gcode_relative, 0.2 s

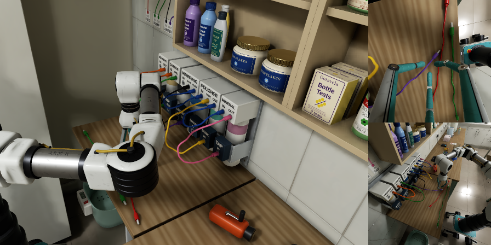R 487 -153 90, 5 -4 -100, -74 67 -6, 29, tips 0 -21 200, 18 10 200, -18 10 199. Base. Camera 126 -899 780, 51 67 -54, 82 -57 8

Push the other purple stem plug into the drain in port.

G91 G1 X-5.5 Y-4.8 Z-10.9 A0.3 B2.2 C-7.0 S28.7
